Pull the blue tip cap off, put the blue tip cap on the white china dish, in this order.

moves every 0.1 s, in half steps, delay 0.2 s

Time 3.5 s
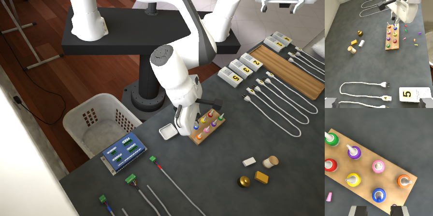C555 R547642337555582483470500405023e464539420 L609576413462554425431538562080e568519547

R506510497
R504504499
hold
R500500500
R500500500500500500477
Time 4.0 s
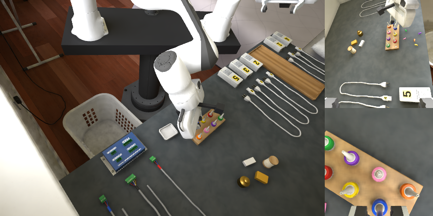C555 R551646336555582483470500405023e466544419 L609576413462554425431538562080e568519547

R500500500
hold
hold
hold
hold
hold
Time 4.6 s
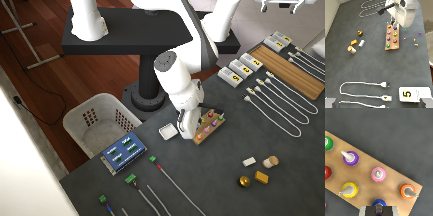C555 R551646336555582483469500405005e466544419 L609576412462554425431538562080e568519547

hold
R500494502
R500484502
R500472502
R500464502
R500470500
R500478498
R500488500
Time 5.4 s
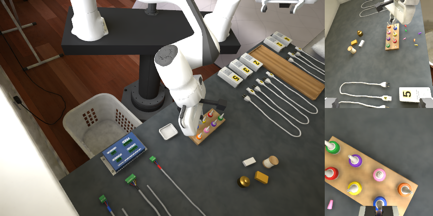C555 R551640336555582483469500405006e465541421 L609576413462554425431538562080e568519547

hold
hold
hold
R480500497
R460502497500498500500
R438504494
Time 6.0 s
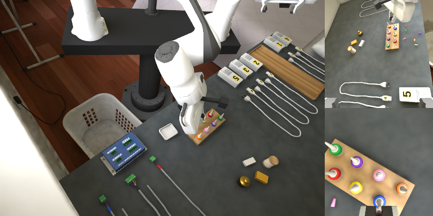C555 R551638336555582483470500405005e465539422 L609576413462554425431538562080e568519547

R428510492500496500500
R418514491
R416520491502496502500
R426522492
R440524494502498500500
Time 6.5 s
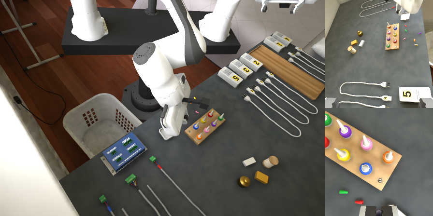C555 R536640335555582483472499404005e456534419 L609576413462554425431538562080e568519547

R458522496502498500500
R470518498
R486510500
R496504499
hold
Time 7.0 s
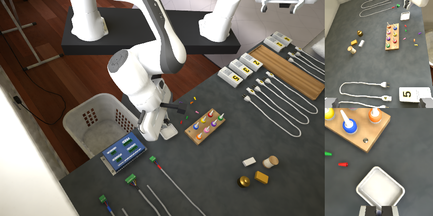C555 R519646333555582485474500403005e449533416 L609576412462554425431538562080e568519547

hold
R510512497
R521524495
R525532493
R521530493
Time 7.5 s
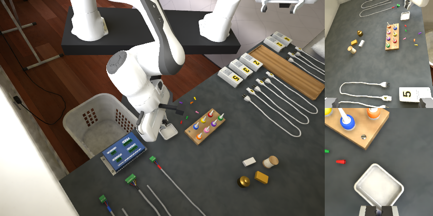C555 R520647333555582485474500404005e449535415 L609576413462554425431538562080e568519547

R515528496
R508524499
R504516499
R502510498500500500510
R500504500500498500506
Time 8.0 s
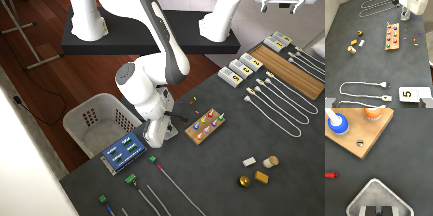C555 R524655331555582485474500403005e452542412 L609576413462554425431538562080e568519547

hold
hold
hold
hold
hold
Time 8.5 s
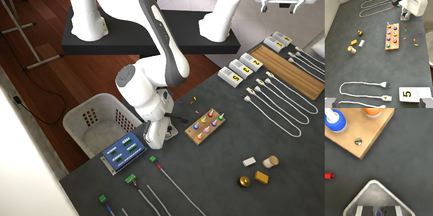C555 R525657331555582486475500403011e452543411 L609576413462554425431538562080e568519547

hold
R500490500
R500476500
R496456501
R490444503500500500540
R479428505500502500540
R471422508500500500540
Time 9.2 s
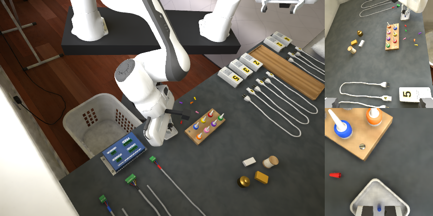C555 R524650332555582485474500403011e452539413 L609576412462554425431538562080e568519547

R464422509500500500540
R462434509502500502539
R465448507
R471462506
R483480504
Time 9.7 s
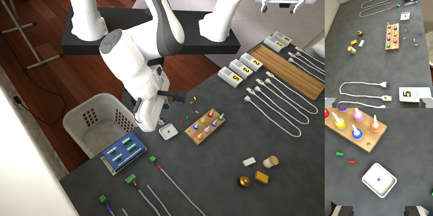C555 R516630334555582485474500403057e446524423 L609576413462554425431538562080e568519547

hold
hold
hold
hold
R500500500
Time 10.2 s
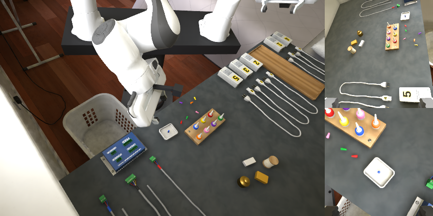C555 R513626335555583485474500403080e444520427 L609576412462554425431538562080e568519547

hold
hold
hold
hold
hold
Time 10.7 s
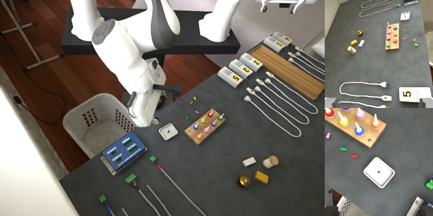C555 R513626334555583485474500403080e444520427 L609576413462554425431538562080e568519547

hold
hold
hold
hold
hold
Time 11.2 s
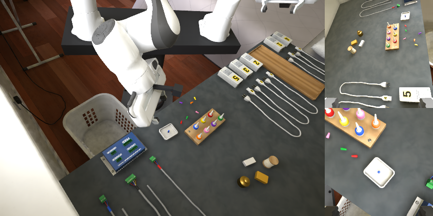C555 R513626334555583485474500403080e444520427 L609576413462554425431538562080e568519547

done
